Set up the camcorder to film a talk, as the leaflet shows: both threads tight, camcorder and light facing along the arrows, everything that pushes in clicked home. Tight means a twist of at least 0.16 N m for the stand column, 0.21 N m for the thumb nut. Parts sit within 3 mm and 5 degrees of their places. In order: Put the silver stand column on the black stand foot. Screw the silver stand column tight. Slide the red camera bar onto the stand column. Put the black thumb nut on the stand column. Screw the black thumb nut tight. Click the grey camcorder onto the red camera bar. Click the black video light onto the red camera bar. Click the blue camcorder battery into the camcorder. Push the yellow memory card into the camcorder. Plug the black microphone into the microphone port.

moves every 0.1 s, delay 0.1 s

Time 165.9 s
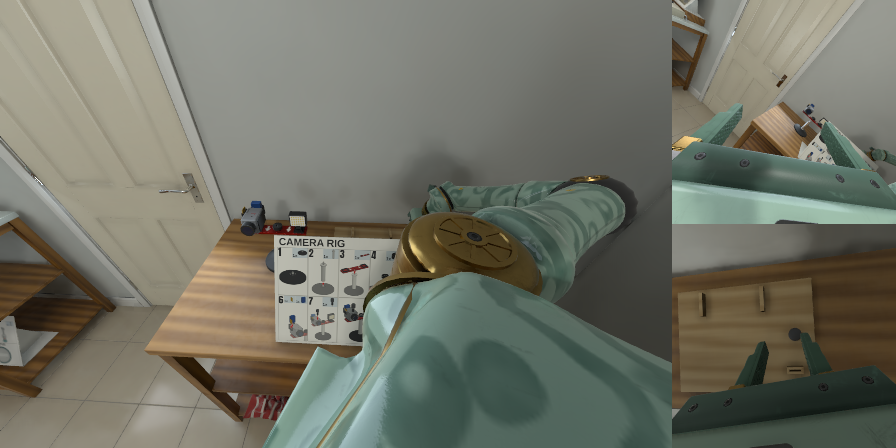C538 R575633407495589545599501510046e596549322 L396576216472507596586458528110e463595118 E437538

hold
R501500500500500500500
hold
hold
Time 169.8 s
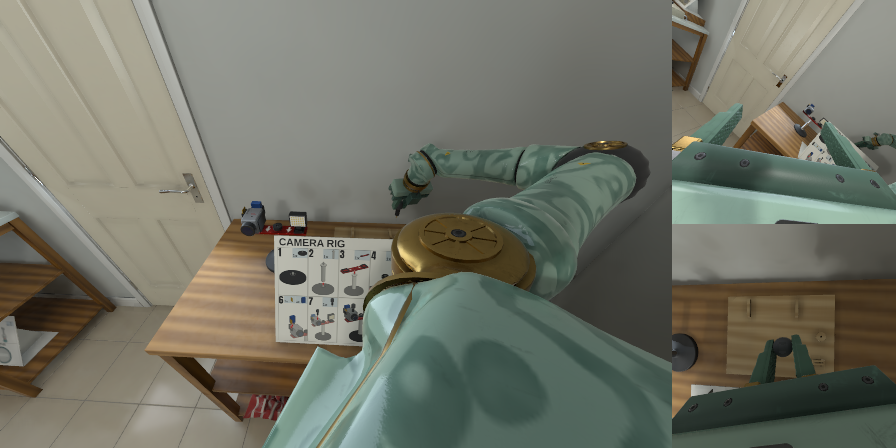C538 R551606409492590544598499519022e594538325 L396576216472507596586458528110e464595118 E437538

R450483495499496500500
R448487494500496500500
R448490494500495501500
R448492494500495501500
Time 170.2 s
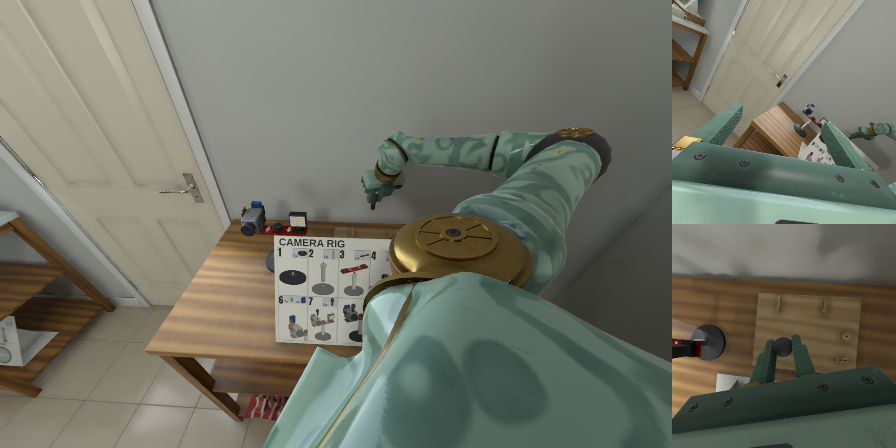C538 R529599406489590542597499525022e588536333 L396577216472507596586458528110e464595118 E437538

R448493494500495500500
R447493494500495500500
R447493494500495500500
R448493494500495500500
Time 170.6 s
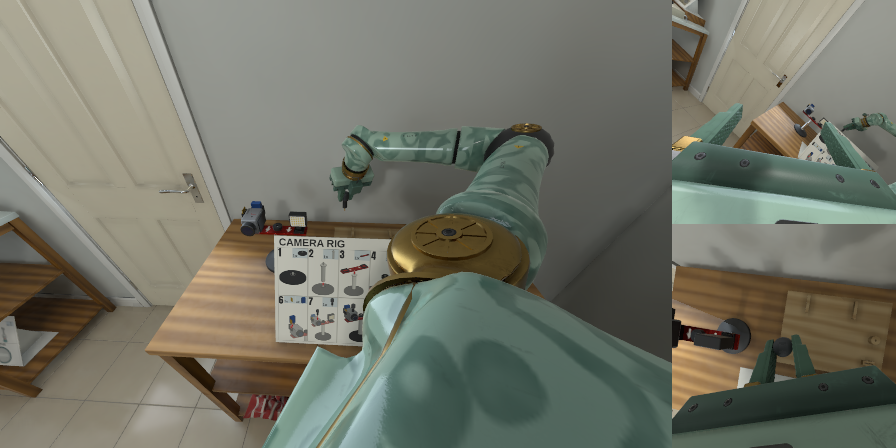C538 R505596403486590541594500533022e578537344 L396577216472507596586458528110e464595118 E437538

R448493494500495501500
R448493494501495501500
R447494494501495500500
R447495494500495500500
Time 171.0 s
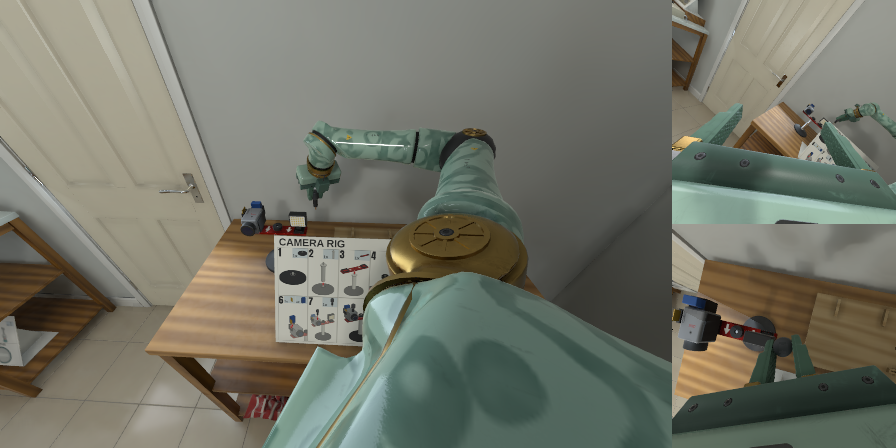C538 R485594401483590540592500539022e562542354 L396577216472507596586458528110e464595118 E437538

R446496494500495500500
R448498494501496501500e455508512
R449499494501496501500
R450499495501495501500
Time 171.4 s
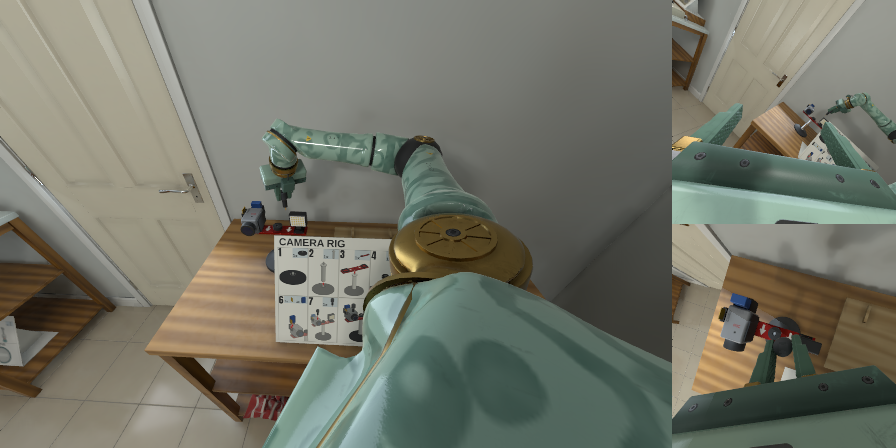C538 R459593398480590539589500546022e543547361 L396576216472507596586458528110e464595118 E437538

R454501495501495500500
R464502496501497500500
R476502497501498501500
R489501498
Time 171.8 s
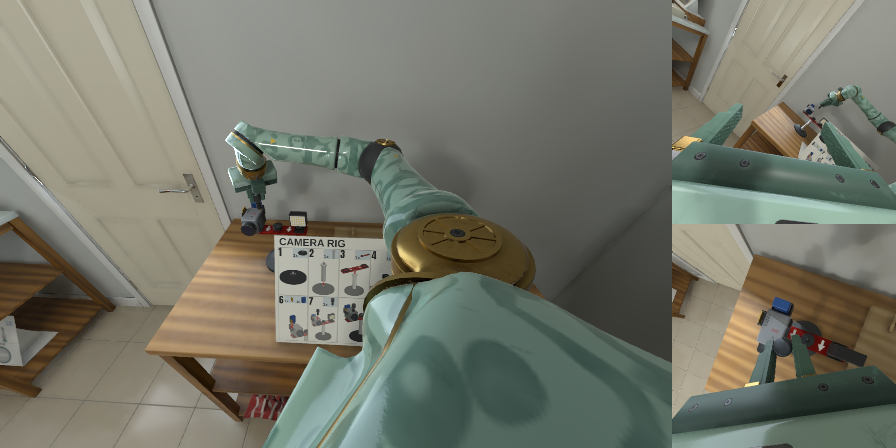C538 R442593396478590538586499551022e525549362 L396576216472507596586458528110e464595118 E437538

R497500499
hold
hold
hold
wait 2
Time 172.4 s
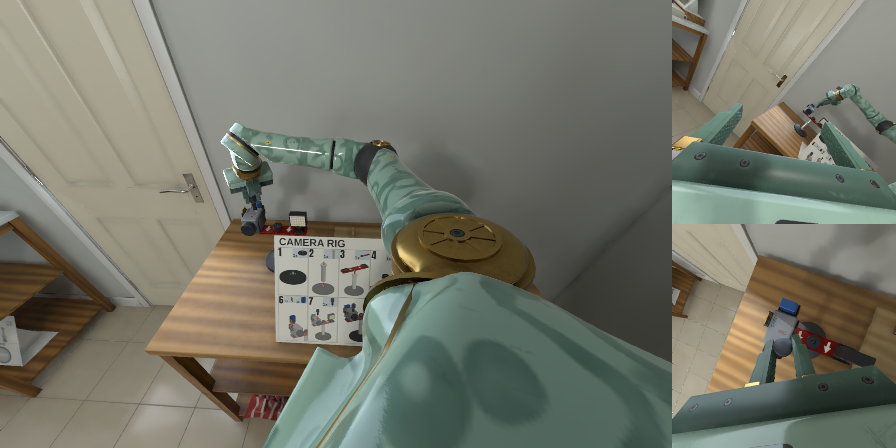C538 R438594396477589538586500551022e522549362 L396576216472507596586458528110e464595118 E437538

R502499500
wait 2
R500500500
hold
R496500500
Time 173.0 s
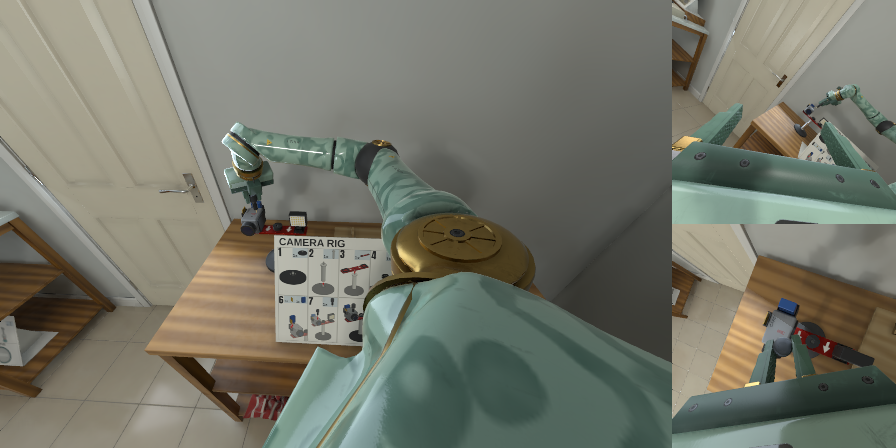C538 R439594396477589538586500551022e523549362 L396576216472507596586458528110e464595118 E437538

R488501501
R486503502500499500500
R491506501
R496507500500500500500
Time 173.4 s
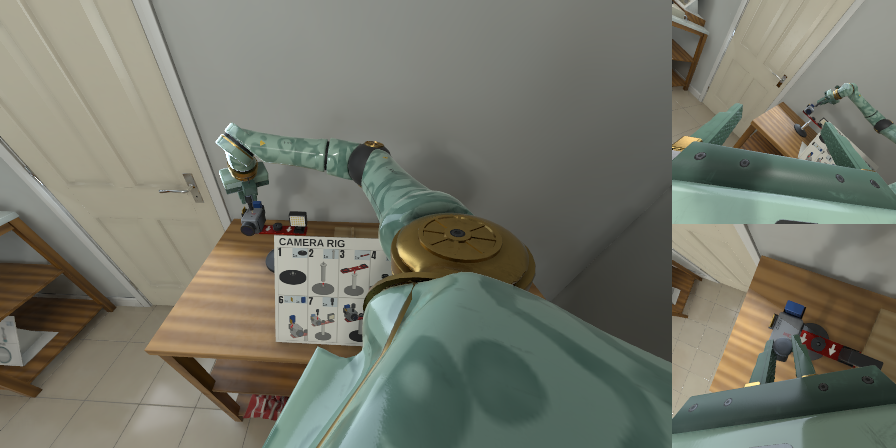C538 R435595396477590538585500552022e519550362 L396576216472507596586458528110e464595118 E437538

R499507500
R500507500
R500506500
R500504500
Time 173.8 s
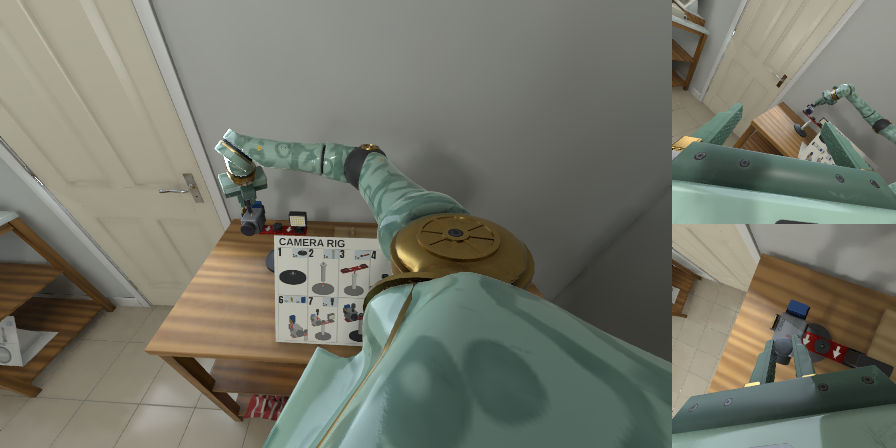C538 R434598397477590538585500552022e517551362 L396576216472507596586458528110e464595118 E437538

hold
hold
hold
R500502500
R500504500
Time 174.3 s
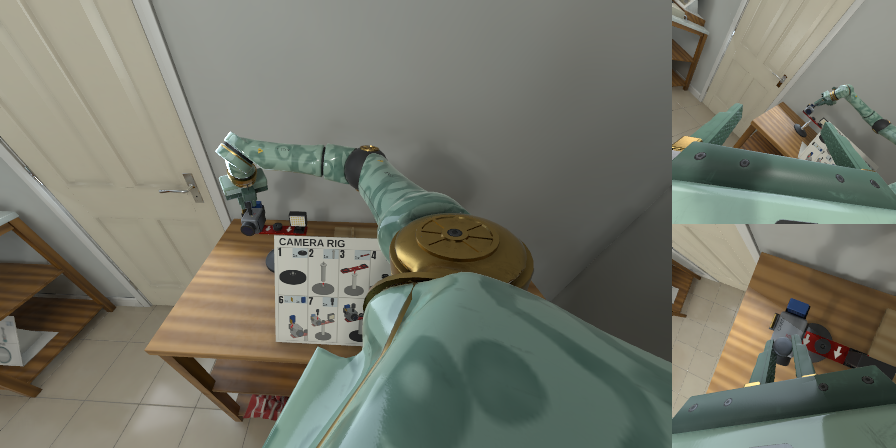C538 R434599397477590538585500552022e517552362 L396576216472507596586458528110e464595118 E437538

R500505500
R500505500
R500505500
R500505500
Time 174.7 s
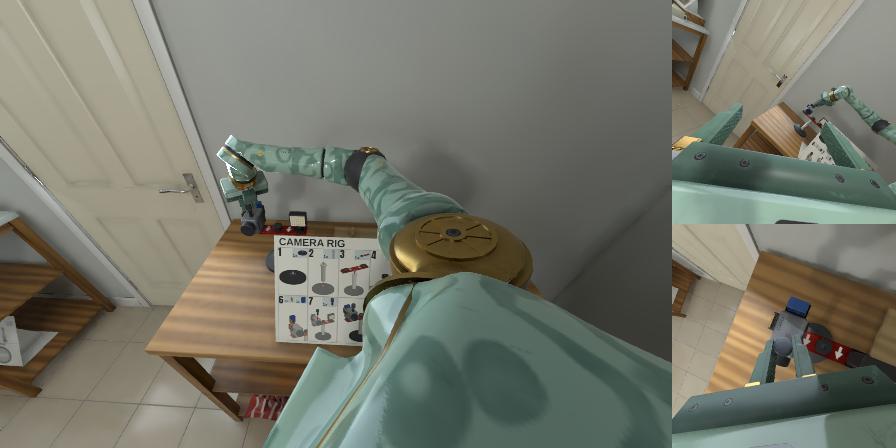C538 R434601397477590538585500552022e517553362 L396576216472507596586458528110e464595118 E437538

R500508501
R499510501
R499512502
R499514502
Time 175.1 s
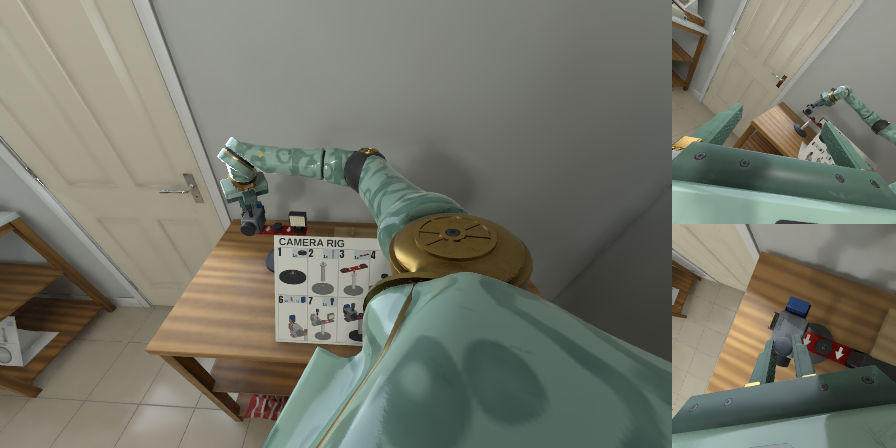C538 R433601397477589539585500552022e517553362 L396576216472506596586458528110e463595119 E437538

hold
R499514502
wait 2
R500510502
R500506501
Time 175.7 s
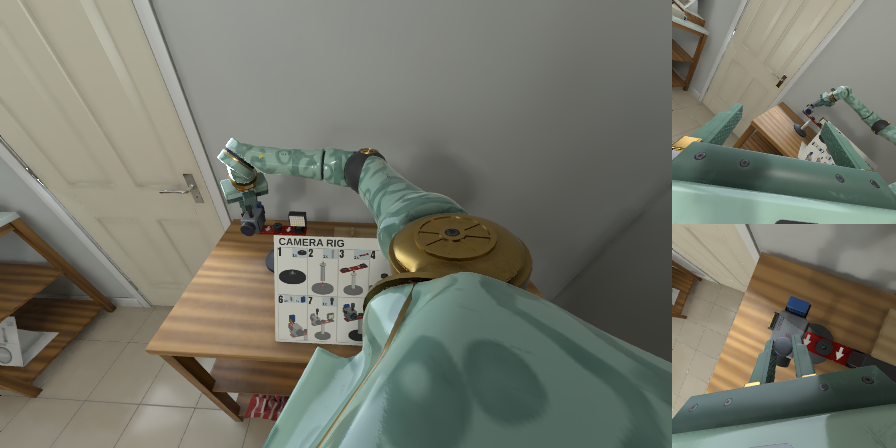C538 R433602397476589539585500552022e517553362 L396576216472506596586458528110e463595119 E437538

R500502501
R500498500
hold
R500497500
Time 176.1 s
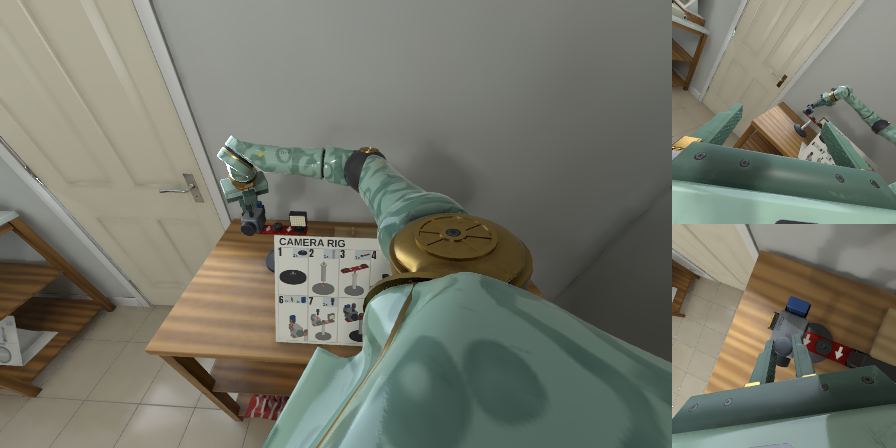C538 R434601396477590538585500552022e517553361 L396576216472507596586458528110e464595118 E437538

hold
hold
R500499499
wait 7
R500499500500500500513
hold
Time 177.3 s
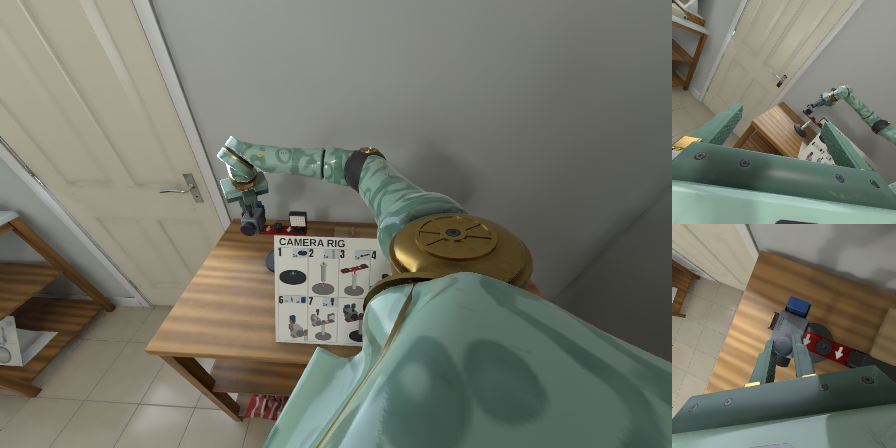C538 R434601396477590538585500552022e517553361 L396576216472507596586458528110e464595118 E437538

hold
hold
R501498499
R502488498
R502478497
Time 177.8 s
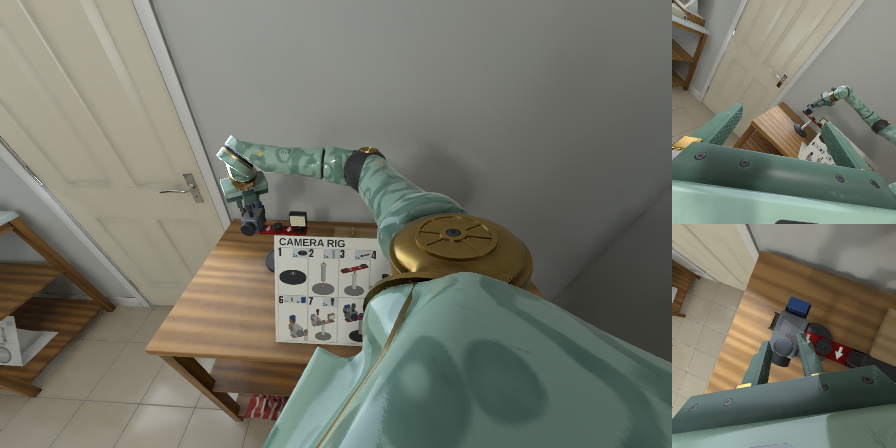C538 R434601396477590538585500552035e517553361 L396576216472507596586458528110e464595118 E437538

R503473495
R506471492500500500505
R513475485
R520479477499500500519
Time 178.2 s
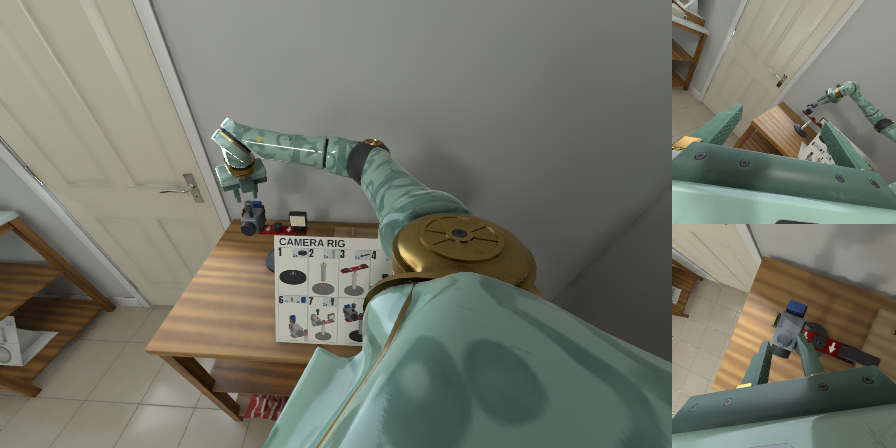C538 R435590394477590538585500552040e519548362 L396576216472507596586458528110e464595118 E437538

R526484470499500500500
R529488467500500500510
R528495468
R525501471
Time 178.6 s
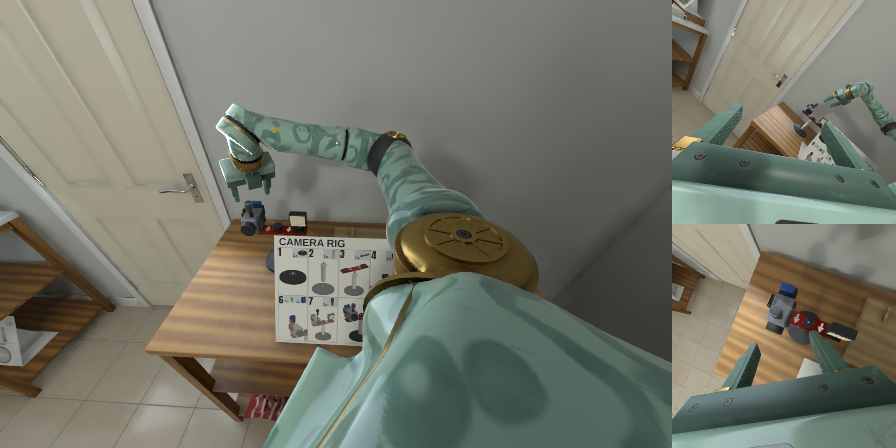C538 R446582382476589538585500552069e530545363 L396576216473507596586458528110e464595118 E437538

R519505478
R513505485
R506504493
R502501498
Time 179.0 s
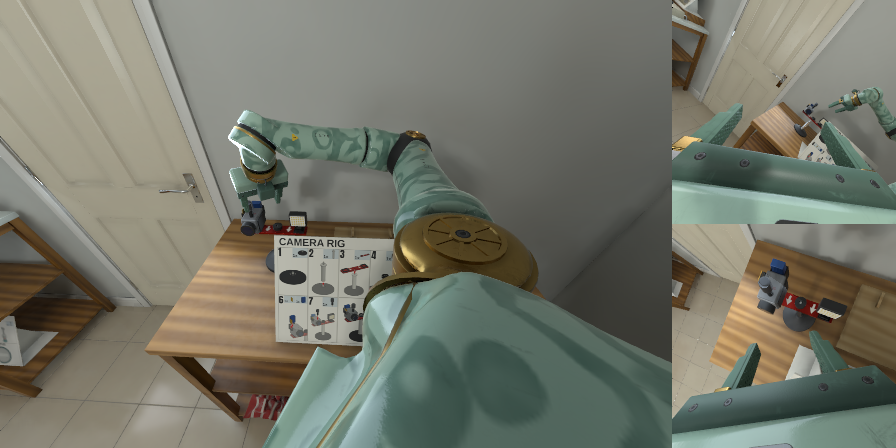C538 R454583372477589538585500552069e538545362 L396576216472507596586458528110e464595118 E437538

hold
hold
hold
hold
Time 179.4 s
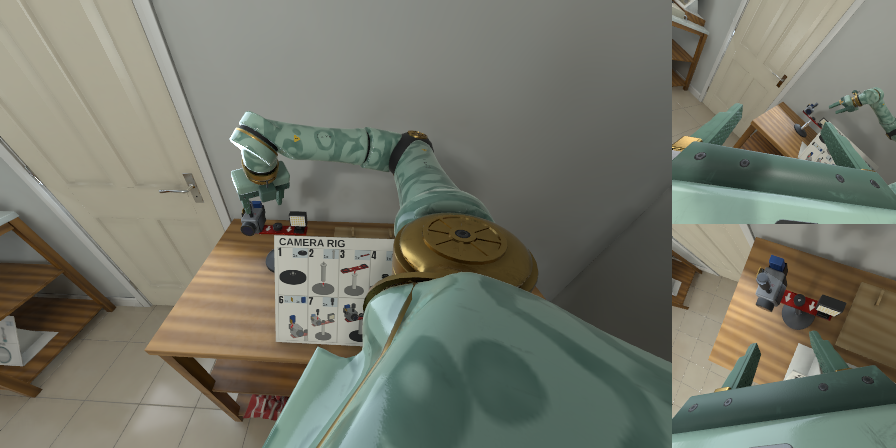C538 R455583372477590538585500552069e538545362 L396576216472507596586458528110e464595118 E437538

hold
hold
hold
hold
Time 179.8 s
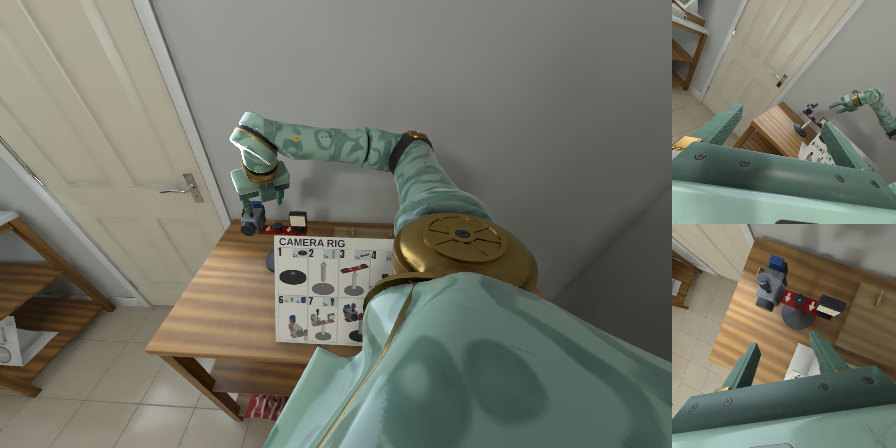C538 R455583372477590538585500552069e538545362 L396576216472507596586458528110e464595118 E437538

done
